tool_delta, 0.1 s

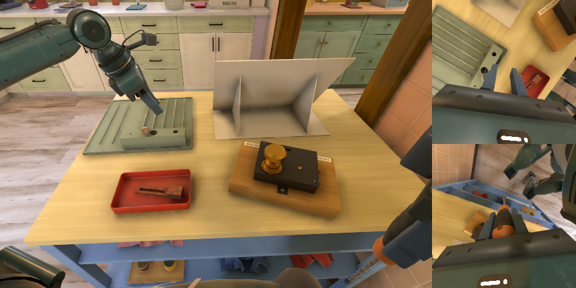R 189 204 89, 0 100 -1, -80 0 -60, 33. L -156 286 466, 36 91 21, 41 5 -91, 29. Base. Head 19 42. Camera 469, 0 67 74, 100 0 0

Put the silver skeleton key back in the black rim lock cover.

R500500500500500500467 L463463492504509484500 B500500500 E499500
